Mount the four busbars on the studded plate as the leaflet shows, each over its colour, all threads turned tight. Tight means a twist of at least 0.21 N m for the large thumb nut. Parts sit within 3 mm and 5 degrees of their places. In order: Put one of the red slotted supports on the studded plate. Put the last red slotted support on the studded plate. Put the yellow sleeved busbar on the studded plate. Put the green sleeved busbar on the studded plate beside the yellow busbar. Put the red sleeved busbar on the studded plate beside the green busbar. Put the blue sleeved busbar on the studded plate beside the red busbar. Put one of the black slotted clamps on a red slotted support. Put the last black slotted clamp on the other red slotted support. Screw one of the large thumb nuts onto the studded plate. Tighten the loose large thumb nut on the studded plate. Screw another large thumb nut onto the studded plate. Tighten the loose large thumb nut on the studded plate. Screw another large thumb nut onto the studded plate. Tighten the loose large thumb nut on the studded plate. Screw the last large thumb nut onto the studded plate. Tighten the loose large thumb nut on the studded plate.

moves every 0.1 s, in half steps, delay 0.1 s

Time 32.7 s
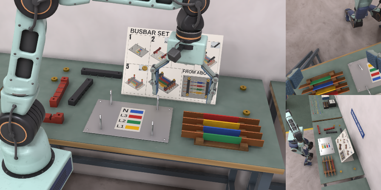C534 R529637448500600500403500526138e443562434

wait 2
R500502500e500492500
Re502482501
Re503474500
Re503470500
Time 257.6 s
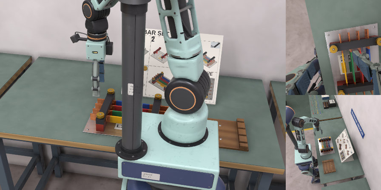C534 R465666510499600500506500600090e512543459

hold
hold
hold
hold
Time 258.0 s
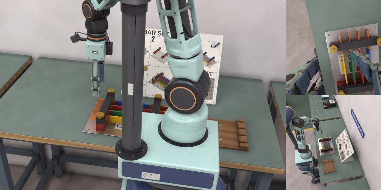C534 R465667510499600500506500600090e512543459

hold
hold
hold
hold
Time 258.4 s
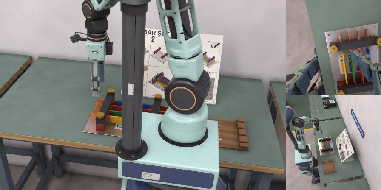C534 R465667510499600500506500600090e512543459

done
